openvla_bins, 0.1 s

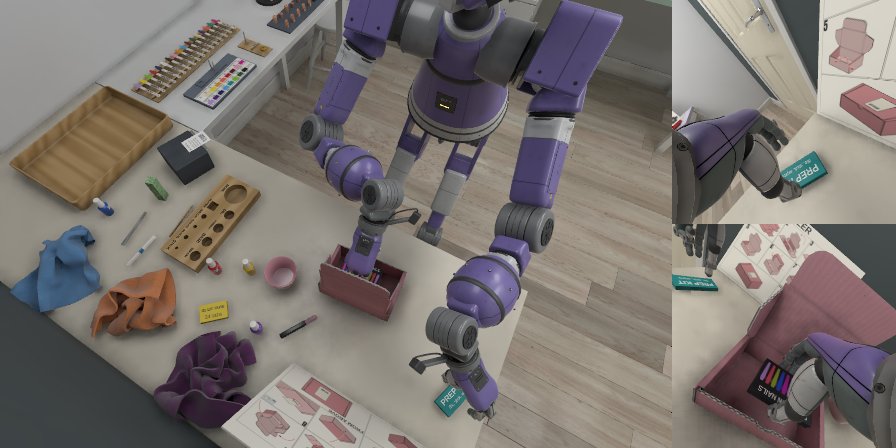R 70 120 892, 1 48 88, -42 80 -43, 52, tips 15 13 124, 24 80 125, 6 80 125, -10 43 55. L 263 358 766, 2 48 88, -65 -66 37, 59, tips 15 -10 125, 24 -84 125, 6 -84 126, -10 -40 66. Base. Camera 1700, -2 -48 -88

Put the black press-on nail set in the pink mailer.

128 133 136 128 128 128 98 128 128 128 128 128 128 128 128 128 128 128 128 128 128 128 128 128 128 157 128 128 128 128 128 128 128 128 128 128 128 128 128 128 128
